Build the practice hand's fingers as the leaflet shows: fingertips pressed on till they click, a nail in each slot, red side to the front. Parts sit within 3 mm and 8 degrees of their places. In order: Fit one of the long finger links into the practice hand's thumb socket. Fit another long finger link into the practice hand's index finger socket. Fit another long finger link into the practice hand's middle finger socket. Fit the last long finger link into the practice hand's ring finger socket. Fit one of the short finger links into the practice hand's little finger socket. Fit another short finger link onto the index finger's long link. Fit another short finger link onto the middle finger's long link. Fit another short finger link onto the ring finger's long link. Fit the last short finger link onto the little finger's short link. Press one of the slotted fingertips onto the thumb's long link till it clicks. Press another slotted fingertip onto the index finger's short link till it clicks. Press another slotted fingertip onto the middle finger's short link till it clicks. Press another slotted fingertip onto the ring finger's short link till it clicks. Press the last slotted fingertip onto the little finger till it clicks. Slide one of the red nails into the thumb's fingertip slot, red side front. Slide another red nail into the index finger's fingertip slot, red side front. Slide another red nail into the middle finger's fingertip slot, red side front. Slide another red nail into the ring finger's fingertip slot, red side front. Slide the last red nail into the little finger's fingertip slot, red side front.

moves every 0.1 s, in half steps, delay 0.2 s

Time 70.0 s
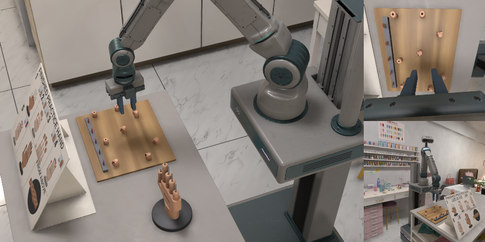C545 R451837598501600499590500543029e508709602

R458550598e472560558
R463544584e479556548
R475532559e485540534
R485518534e492524520
R493508517
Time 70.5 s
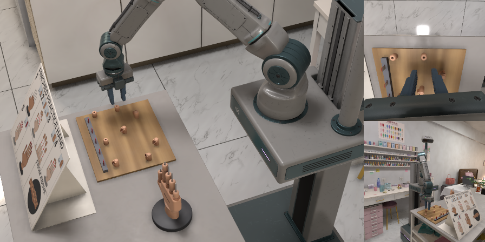C545 R441850621501600499590500543029e500724617

R495504509
hold
hold
hold
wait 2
R499500498
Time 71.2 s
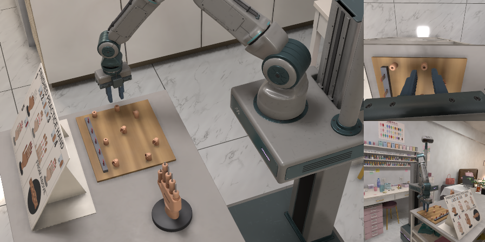C545 R440852625500600500590500543029e498728620

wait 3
R502510499
R502524499
R501540497
R499546498
R500540500
R501528502
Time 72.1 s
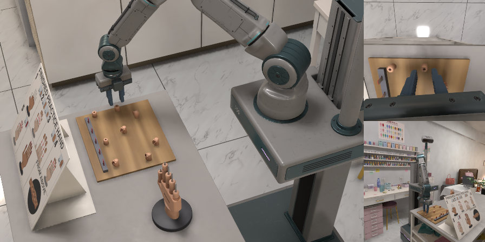C545 R440856625500600500590500543029e497731620

R500516500
R499508498
hold
hold
hold
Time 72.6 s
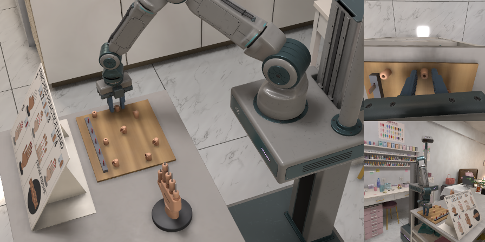C545 R440863624500600500590500543029e494735620

R500500500501502502481
hold
R502500499500500500500
hold
R500492500
R500480500500500500493
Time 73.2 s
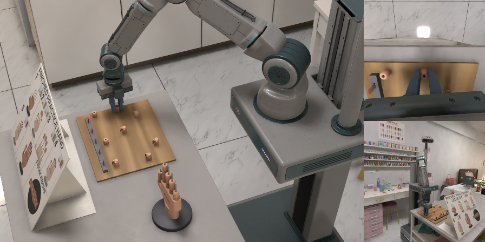C545 R440863624500600500590500543016e494735620

R503456496
R506428488
R514410469e538432482
R525408446e543426469
R535418425e541428456
